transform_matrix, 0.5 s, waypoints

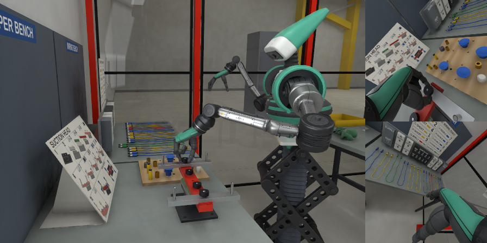R 377 -481 304, 0 0 -100, 100 0 0, 96, tips 15 -12 123, 21 106 124, 4 106 125, -13 107 122, -28 104 102. L 451 370 111, 1 0 -100, -99 12 -1, 12, tips 11 -28 124, 19 -66 125, 7 -45 74, -10 -41 66, -21 -40 60. Base. Camera 279 1348 463, 18 -96 -20, -98 -18 1
right matrix: -0.004 1.000 0.003 0.377 1.000 0.004 -0.004 -0.481 -0.004 0.003 -1.000 0.304; gripper: 0.096; thumb: 0.015 -0.012 0.123; index: 0.021 0.106 0.124; middle: 0.004 0.106 0.125; ring: -0.013 0.107 0.122; little: -0.028 0.104 0.102
left matrix: -0.117 -0.993 0.011 0.451 -0.993 0.117 0.000 0.370 -0.002 -0.011 -1.000 0.111; gripper: 0.012; thumb: 0.011 -0.028 0.124; index: 0.019 -0.066 0.125; middle: 0.007 -0.045 0.074; ring: -0.010 -0.041 0.066; little: -0.021 -0.040 0.060
base: 0.000 0.000 0.000

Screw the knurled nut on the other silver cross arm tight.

right matrix: -0.004 1.000 0.003 0.377 1.000 0.004 -0.005 -0.481 -0.005 0.003 -1.000 0.304
left matrix: -0.118 -0.993 0.011 0.451 -0.993 0.118 0.000 0.370 -0.002 -0.011 -1.000 0.111; gripper: 0.020; thumb: 0.013 -0.023 0.124; index: 0.015 -0.072 0.125
